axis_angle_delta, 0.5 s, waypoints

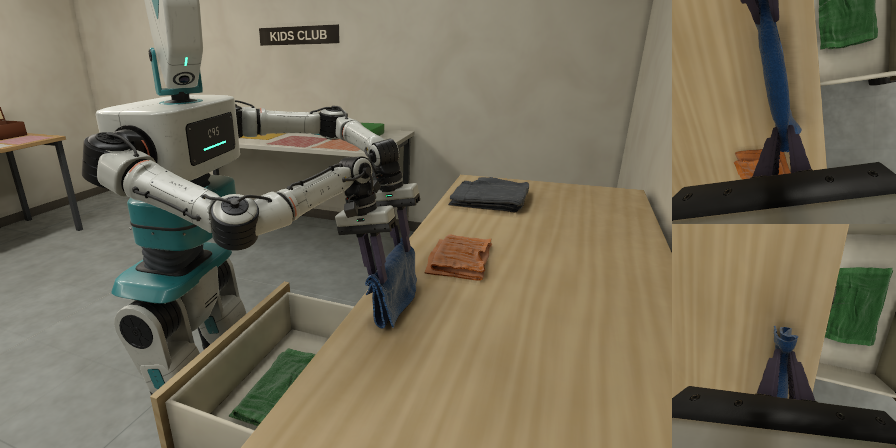R 560 -26 916, 21 -3 -98, -97 13 -21, 14. L 585 161 916, 20 -2 -98, -97 12 -20, 14. Base. Camera 782 -989 1436, -29 88 -36, 95 30 -3

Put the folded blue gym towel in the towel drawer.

right position: -2.2 -2.1 2.6; rotation: -0.63 0.77 0.02 0.2; gripper: 1.0
left position: -2.2 -2.1 2.5; rotation: 0.45 0.89 0.07 0.1; gripper: 0.9
base: 0.0 0.0 0.0
